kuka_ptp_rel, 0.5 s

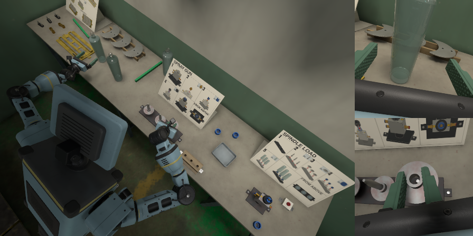R joints 104 34 -61 115 -139 88 56, 606 -116 173, 73 16 -66, 20 -98 -1, 24. L joints 102 88 -91 83 -67 -19 -20, 600 686 135, 98 21 -5, 21 -98 0, 109. Torso joints 336. Base. Camera 239 -385 1190, 37 24 -90, 67 -74 7

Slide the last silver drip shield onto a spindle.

R: PTP_REL {A1 0.11, A2 -0.04, A3 0.04, A4 0.01, A5 0.05, A6 0.10, A7 0.00}
R: GRIP(0.4)
L: PTP_REL {A1 7.96, A2 -5.23, A3 -9.34, A4 -6.46, A5 1.55, A6 -2.99, A7 0.49}
